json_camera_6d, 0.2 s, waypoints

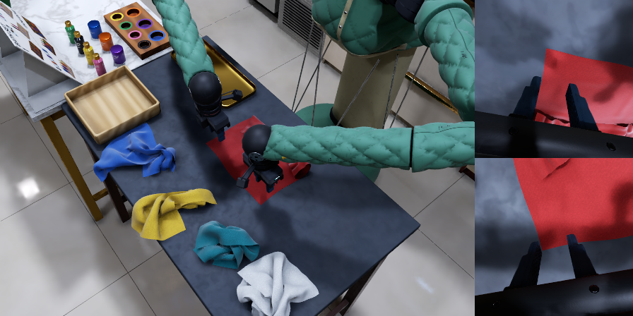R -62 -77 1334, 11 51 85, 59 66 -47, 36. L 77 70 1228, 10 51 85, -63 -63 46, 35. Base. Camera 1104, 0 -58 -81
{"right": {"position": [-0.062, -0.077, 1.334], "rotation": [0.803, -0.551, 0.227, 0.586, 0.660, -0.470], "gripper": 0.036}, "left": {"position": [0.077, 0.070, 1.228], "rotation": [-0.769, 0.585, -0.258, -0.631, -0.628, 0.456], "gripper": 0.035}, "base": [0.000, 0.000, 0.000]}

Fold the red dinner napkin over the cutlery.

{"right": {"position": [-0.069, -0.075, 1.332], "rotation": [0.810, -0.493, 0.318, 0.586, 0.660, -0.470], "gripper": 0.036}, "left": {"position": [0.071, 0.075, 1.225], "rotation": [-0.776, 0.529, -0.343, -0.631, -0.632, 0.450], "gripper": 0.035}, "base": [0.000, 0.000, 0.000]}
